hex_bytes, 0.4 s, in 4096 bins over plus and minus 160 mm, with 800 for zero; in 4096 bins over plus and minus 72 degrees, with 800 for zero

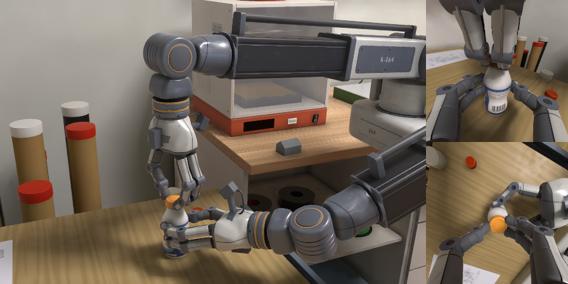R -67 361 703, 0 100 0, 77 0 -64, 23, tips 0 -20 144, 12 21 146, -12 20 146. L -60 417 700, -87 21 44, 45 0 89, 36, tips 0 27 145, 12 -27 147, -12 -25 146. Camera 475, 0 35 94, 100 -1 0

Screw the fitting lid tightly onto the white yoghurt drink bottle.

8117FF8038017FFCBCEFC800800800800800800800800800800800800800800800D48800800800800800800800800800
